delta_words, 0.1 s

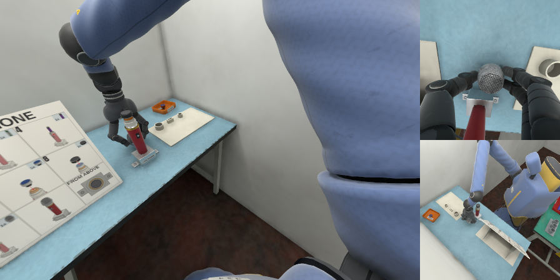R -330 385 467, 0 100 1, 58 0 81, 46, tips 0 -35 176, 15 33 178, -15 34 178. Base. Camera 1195, 0 65 76, 100 0 0

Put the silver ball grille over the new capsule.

R right 1 up 29 ccw 1 close 15t500520494i500484495m500485496 B500500500
